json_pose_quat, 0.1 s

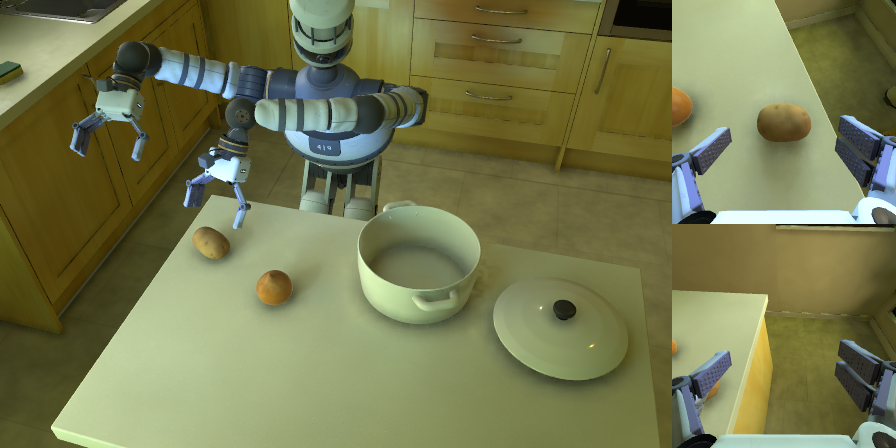R 569 -320 217, 83 5 -56, 7 -100 0, 120. L 554 -104 83, 52 -18 -83, -32 -95 0, 120. Camera 1428 448 945, -71 -22 -67, -28 96 -2
{"right": {"position": [0.569, -0.320, 0.217], "rotation": [0.014, -0.882, -0.031, -0.470], "gripper": 0.120}, "left": {"position": [0.554, -0.104, 0.083], "rotation": [0.049, 0.945, -0.154, 0.286], "gripper": 0.120}}

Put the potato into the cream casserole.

{"right": {"position": [0.569, -0.320, 0.218]}, "left": {"position": [0.570, -0.110, 0.049], "rotation": [0.051, 0.943, -0.162, 0.285]}}
